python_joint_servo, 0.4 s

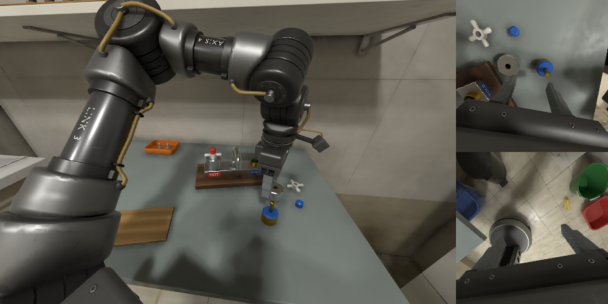R joints -14 141 31 118 -68 46 148, 400 -376 118, 0 0 -100, 0 -100 0, 110. L joints 138 15 -109 108 -69 42 94, 448 108 94, 1 0 -100, -100 -2 -1, 58. Torso joints 465. Base. Head 31 29. Camera 128 46 366, 75 44 -49, 51 -86 0
right.servo_j([-0.241, 2.461, 0.539, 2.063, -1.188, 0.799, 2.590])
right.gripper.move(0.110)
left.servo_j([2.406, 0.268, -1.907, 1.888, -1.212, 0.726, 1.641])
left.gripper.move(0.058)
torso.move(0.465)
base.move(0.000, 0.000, 0.000)
head.move(0.537, 0.514)

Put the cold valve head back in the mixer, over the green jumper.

left.servo_j([2.381, 0.255, -1.823, 1.966, -1.202, 0.706, 1.899])
head.move(0.535, 0.515)
